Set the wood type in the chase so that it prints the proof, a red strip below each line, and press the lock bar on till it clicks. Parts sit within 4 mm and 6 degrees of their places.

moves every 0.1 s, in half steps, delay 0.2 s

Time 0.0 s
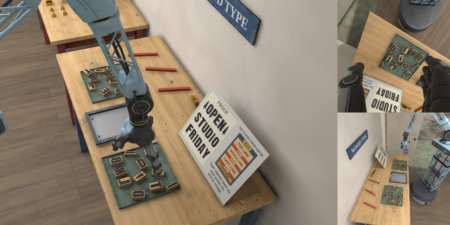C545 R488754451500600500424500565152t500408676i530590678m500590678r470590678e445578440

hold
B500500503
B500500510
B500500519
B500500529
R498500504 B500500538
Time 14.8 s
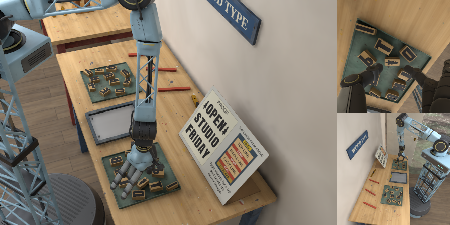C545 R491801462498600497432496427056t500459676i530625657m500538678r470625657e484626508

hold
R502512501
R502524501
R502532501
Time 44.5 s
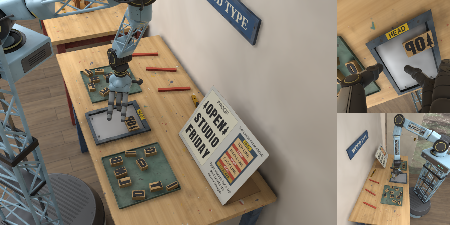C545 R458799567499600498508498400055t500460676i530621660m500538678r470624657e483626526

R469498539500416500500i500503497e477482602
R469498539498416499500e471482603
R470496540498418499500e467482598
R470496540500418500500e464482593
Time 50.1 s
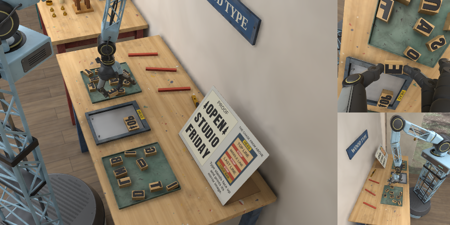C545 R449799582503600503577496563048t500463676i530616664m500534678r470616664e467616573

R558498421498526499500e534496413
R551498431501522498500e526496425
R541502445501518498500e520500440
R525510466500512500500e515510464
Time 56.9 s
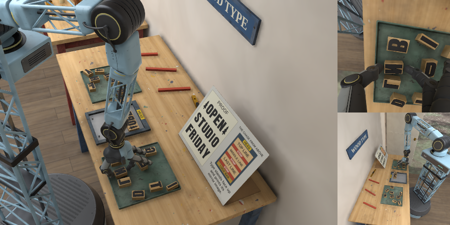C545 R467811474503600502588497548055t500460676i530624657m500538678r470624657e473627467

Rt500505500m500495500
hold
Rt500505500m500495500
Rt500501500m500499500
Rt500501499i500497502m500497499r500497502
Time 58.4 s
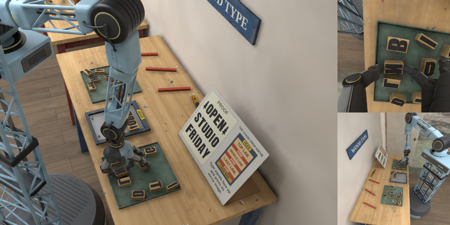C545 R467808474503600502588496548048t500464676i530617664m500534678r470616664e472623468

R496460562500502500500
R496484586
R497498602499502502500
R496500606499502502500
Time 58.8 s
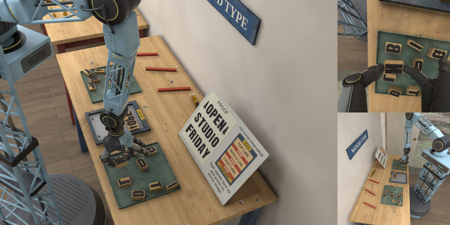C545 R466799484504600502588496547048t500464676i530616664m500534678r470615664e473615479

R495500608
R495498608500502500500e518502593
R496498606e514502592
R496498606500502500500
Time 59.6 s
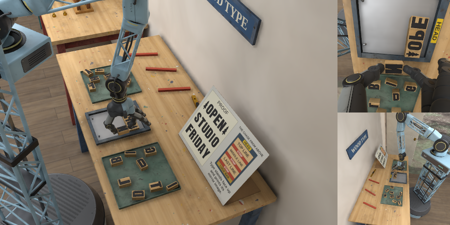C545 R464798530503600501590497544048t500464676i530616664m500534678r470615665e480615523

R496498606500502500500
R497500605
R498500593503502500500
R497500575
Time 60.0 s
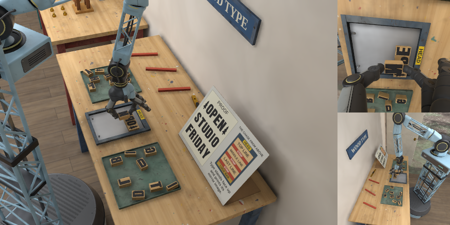C545 R464798553503600501591497542048t500464676i530616664m500534678r470615665e476614547

R498508546
R499518522500500500500
R500520507
R502514501
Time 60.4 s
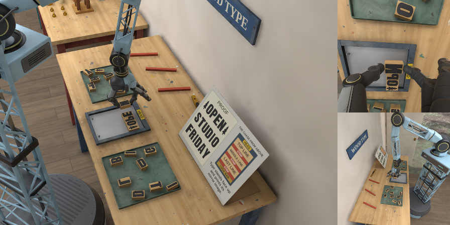C545 R463799567503600502591497542048t500464676i530616664m500534678r470615665e474616557

R500508497
R498506499
R500504500
R500502500
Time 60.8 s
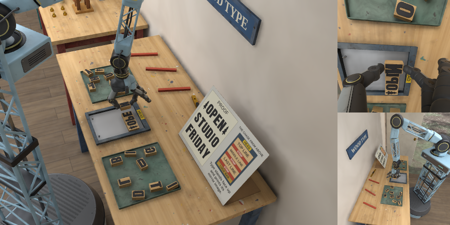C545 R463802567503600502591497541048t500464676i530616664m500534678r470615665e475619557

hold
hold
R500510500498502499500
R498522499496502499500
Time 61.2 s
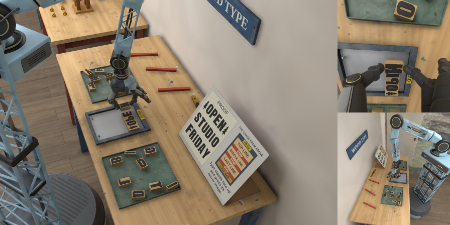C545 R463803567503600502591496541048t500464676i530616664m500534678r470615665e475619557

R498530499
R500532500
R502524497e510526493
R502512494e508514489
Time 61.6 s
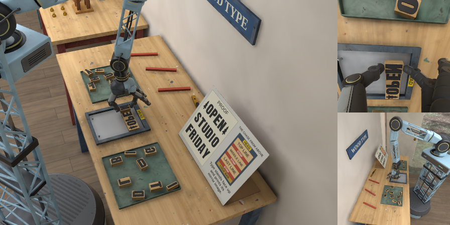C545 R463808567503600500591497541048t500464676i530616664m500534678r470615665e476625560

R501504496e504506491
R502502497e502502497
R501500498e501500498
Re500498500
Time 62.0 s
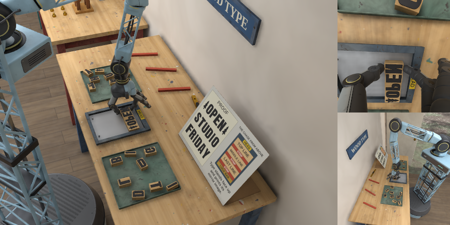C545 R463810566503600500591497541048t500464676i530616664m500534678r470615665e477627559

hold
hold
R500502500t500502500m500498500
Rt500501500m500499500
Rt500499500m500501500
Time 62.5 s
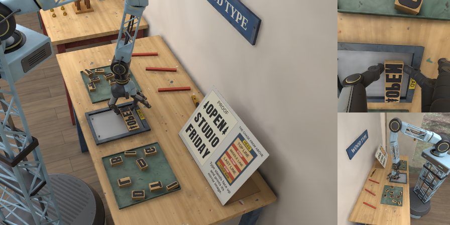C545 R463810566503600500591497541048t500464676i530616664m500534678r470615665e477627559

R500496500
R500478500t500499500m500501500
R498460503t500498500m500501500
R487452520500502500500t500496500i500501499m500503500r500501499
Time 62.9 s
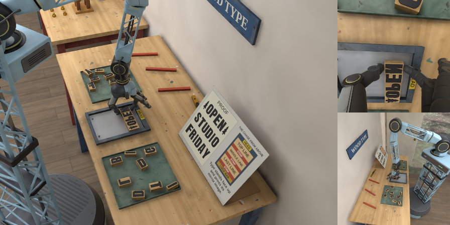C545 R463809566503600500591497541050t500463676i530616664m500536678r470615665e476625559

R475456544500506500500t500497500i500505496r500505496
R462474571500508500500i500507494r500507494
R452490589500510500500i500507494r500507494e456490582
R448496596500510500500r500505496e449496592
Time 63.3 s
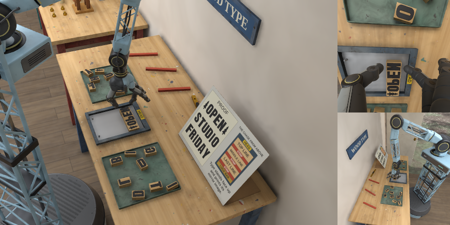C545 R458800575504600500593497537055t500460676i530619661m500538678r470619662e470616567

R447496598500510500500i500503498r500503498e442496594
R444496598500510500500r500502499e435496594
R445496598500510500500e429496592
R447496598500510500500e422494592
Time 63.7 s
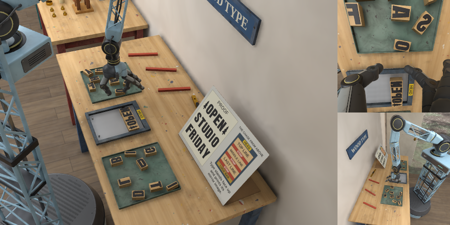C545 R448799593504600500595496531055t500460676i530624657m500538678r470624657e458616587

R449496596500510500500e414494588
R450498587500510500500e417496578
R456496579500508500500e411496573
R462496571503508500500e407496568
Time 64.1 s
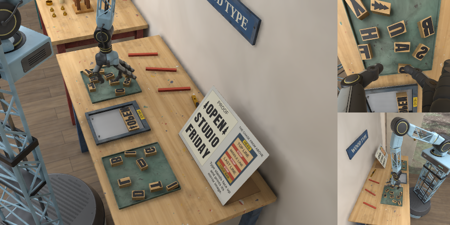C545 R437799614504600500597497523055t500460676i530625657m500538678r470625657e440614606

R465498564502506501500e405498564
R467498558500506500500
R470498557501506498500
R468498561501506498500e387506555
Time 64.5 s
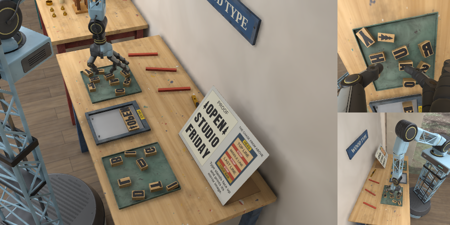C545 R429798629503600500598497517055t500460676i530624657m500538678r470625657e419614620

R468498561500506500500e386510550
R474506545e426516532
R488516523500502497500e470520517
R500518507
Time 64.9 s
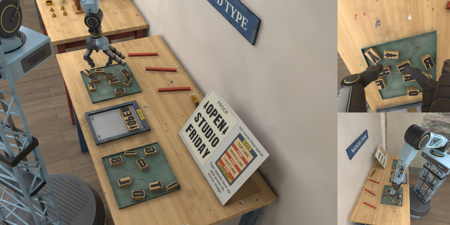C545 R421798641503600500599497513055t500460676i530624657m500538678r470625657e398616630

R502514501
hold
R500502500
R500500500
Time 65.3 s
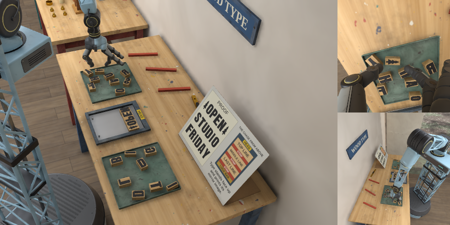C545 R421801643504600500599496512055t500460676i530624657m500538678r470625657e398619631

hold
hold
R499504502502500491500
R499508504503500480500
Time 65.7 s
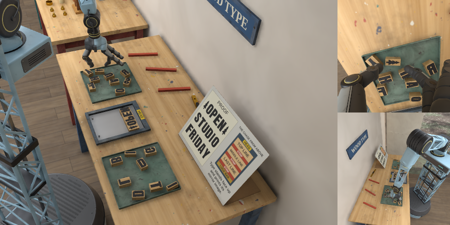C545 R420801643504600500599496512055t500460676i530624657m500538678r470625657e398619631

R499516504503498480500
R496522505501498486500
R499524502500500493500
R502520501
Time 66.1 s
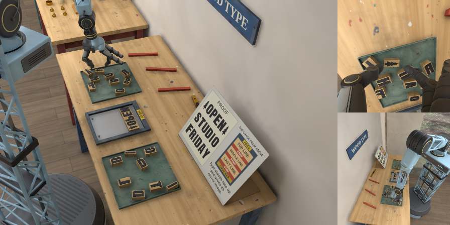C545 R420805644516599502598484513056t500460676i530624657m500539678r470624657e398622632

R512512501
R519504502
R519500502
R517498500
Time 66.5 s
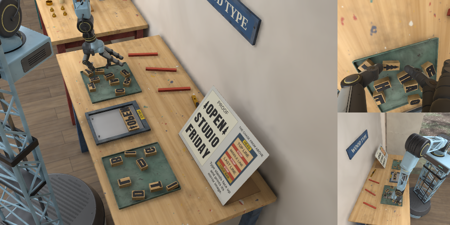C545 R422807644517598502598483512056t500460676i530624657m500539678r470624657e400625632

R510488500
R503478500500500503500
R498474499500500510500
R498474496497500518500
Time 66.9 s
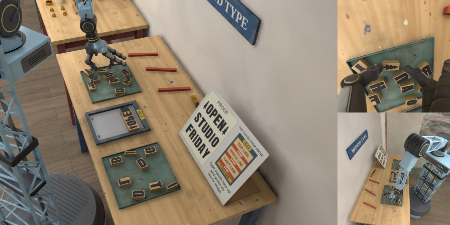C545 R425805645516599502598483512056t500460676i530624657m500539678r470624657e400623631

R501484496497500518500
R498492499499500514500
R502498497498500509500
R503498500
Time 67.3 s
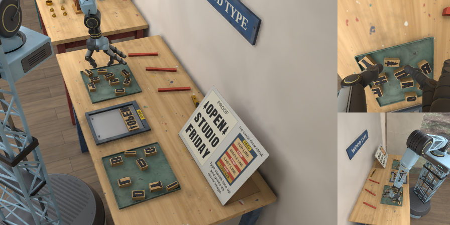C545 R424802644506600501599494513056t500460676i530624657m500539678r470624657e399620631

hold
hold
hold
hold
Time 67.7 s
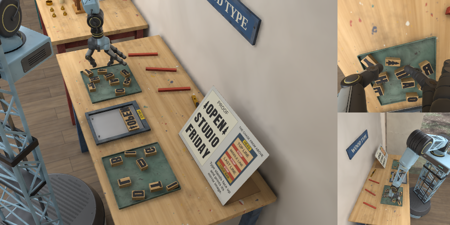C545 R424801644504600500599496513056t500460676i530624657m500539678r470624657e397620631

R500514497500502500500
R498528496500504500500
R500536497500504500500
R501536498
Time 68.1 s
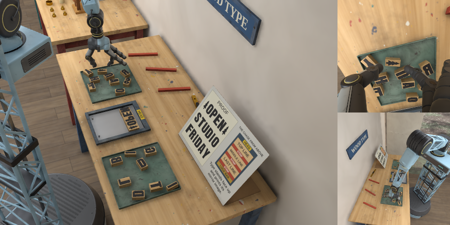C545 R424803644503600500599497512056t500460676i530624657m500539678r470624657e399623632

R498530499
R498524499
R500514500
hold
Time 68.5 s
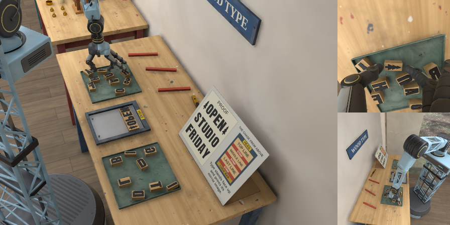C545 R424810643503600500599497510056t500460676i530624657m500539678r470624657e403628632

hold
hold
Rt500504500m500497500
Rt500505500m500495500
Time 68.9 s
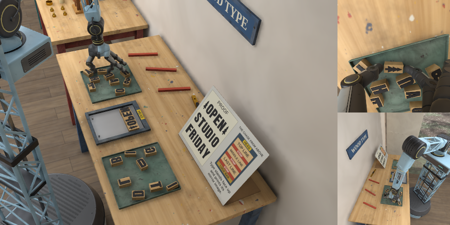C545 R424812643504600500599496510056t500460676i530624657m500539678r470624657e404629632

Rt500505500m500495500
Rt500505500m500495500
Rt500502500m500498500
Rt500502499i500498502m500497499r500498502
Ri500497503r500497503
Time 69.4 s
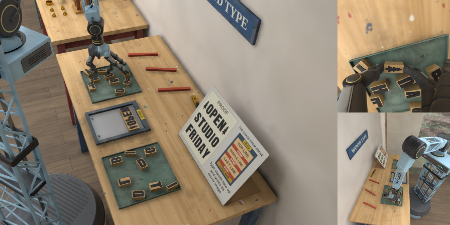C545 R424812643504600500599496510048t500464676i530624658m500535678r470624658e404629632

Ri500496503r500496503
hold
Ri500498502r500498502
Ri500496503r500496503
R500490500
R500472500i500498502r500498502
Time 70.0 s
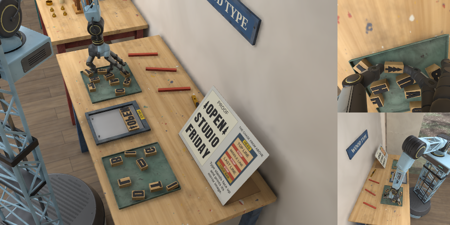C545 R424812643504600500599496510048t500464676i530620662m500535678r470619662e404629632

R504454495i500499501r500499501
R509440484500498500500e484448488
R520448463497496500500i500501499r500501499e514450478
R532472437497492500500e562466464
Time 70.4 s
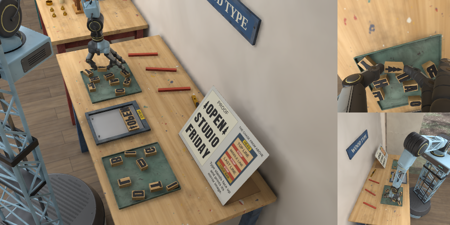C545 R425803642504600500599496511048t500464676i530615665m500535678r470615665e402621630

R542492419497490500500
R544500413496490499500
R544498413496488499500
R544498411494488501500
